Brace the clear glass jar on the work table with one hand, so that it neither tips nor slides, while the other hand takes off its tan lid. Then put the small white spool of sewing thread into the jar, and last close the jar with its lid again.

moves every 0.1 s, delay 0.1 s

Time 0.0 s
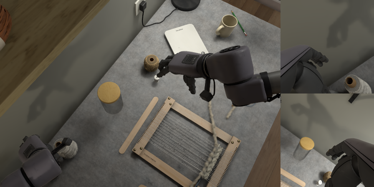C569 R533657320500600500417500556096t515488623i526605624m505606625r484606622l460602603e627575292 L425692272500600500583500444096t515512623i526395624m505394625r484394622l460398603e480615189

hold
B500497501
B499489502
B498479504
B498467507
B497456509
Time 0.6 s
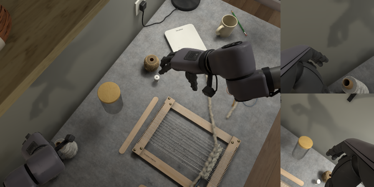C569 R536657324500600500417500555096t515488623i526605624m505606625r484606622l460602603e629575295 L428692276500600500583500445096t515512623i526395624m505394625r484394622l460398603e483615192

B497448511
B496440513
B496435514
B495432514
B495429515
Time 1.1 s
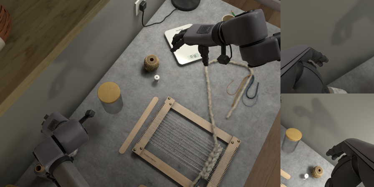C569 R547657346500600500414500552096t515488623i526605624m505606625r484606622l460602603e641575320 L441692294500600500586500448096t515512623i526395624m505394625r484394622l460398603e499615211

B496429515
B496432515
B496434514
B496441512
B496448511
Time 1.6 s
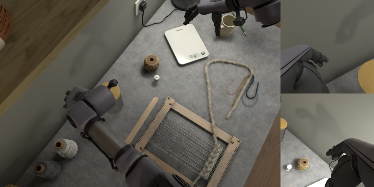C569 R560657374500600500412500547096t515488623i526605624m505606625r484606622l460602603e655575353 L457692317500600500588500453096t515512623i526395624m505394625r484394622l460398603e519615237

B497455510
B498465508
B499476505
B499487503
hold
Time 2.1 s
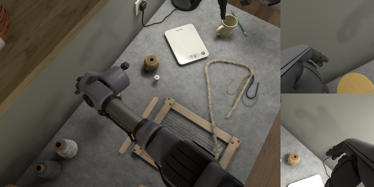C569 R566657390500600500411500545096t515488623i526605624m505606625r484606622l460602603e662575374 L465692329500600500589500455096t515512623i526395624m505394625r484394622l460398603e530615253

hold
hold
hold
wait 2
Lt500503499i501495498m500498499
Lt500512495i501491495m500490495r499495497l500498499
